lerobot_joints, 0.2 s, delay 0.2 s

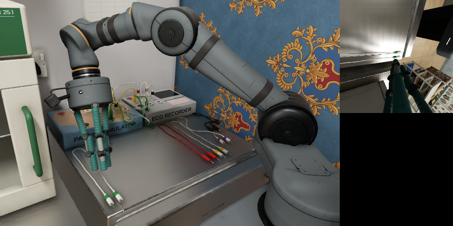R joints 39 -74 50 58 -18 112 37, 439 198 81, -44 7 -90, -59 -77 23, 20. Torso joints 698. Camera -55 392 451, 72 -56 -41, -60 -80 5
{"j1.pos": 38.7, "j2.pos": -74.3, "j3.pos": 49.7, "j4.pos": 58.1, "j5.pos": -18.4, "j6.pos": 111.6, "j7.pos": 36.7, "grip.pos": 15, "t1.pos": 698.0}

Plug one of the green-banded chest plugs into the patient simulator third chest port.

{"j1.pos": 38.7, "j2.pos": -73.9, "j3.pos": 51.2, "j4.pos": 58.4, "j5.pos": -16.9, "j6.pos": 111.4, "j7.pos": 35.8, "grip.pos": 15, "t1.pos": 698.0}
